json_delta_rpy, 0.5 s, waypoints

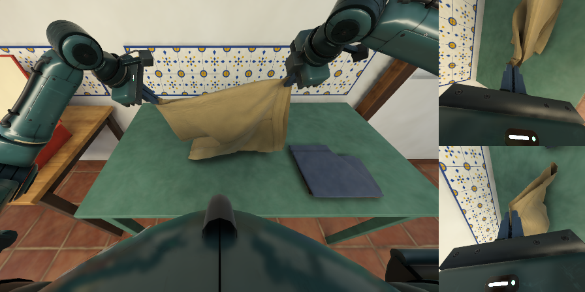R 537 -199 1185, 63 2 -78, -77 -16 -62, 3. L 529 205 1131, 53 -24 -81, -84 -3 -54, 2. Base. Head 0 48. Camera 108 0 1380, 67 0 -74, 0 -100 0

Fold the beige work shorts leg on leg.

{"right": {"position": {"x": 3.5, "y": -0.2, "z": -32.7}, "rotation": {"roll": 2.4, "pitch": 2.5, "yaw": -2.9}, "grip": 0.01}, "left": {"position": {"x": -15.8, "y": -1.4, "z": -27.8}, "rotation": {"roll": 0.8, "pitch": 0.2, "yaw": 3.8}, "grip": 0.00}, "base": {"forward": 0.1, "left": 0.1, "turn_left": 0.0}}
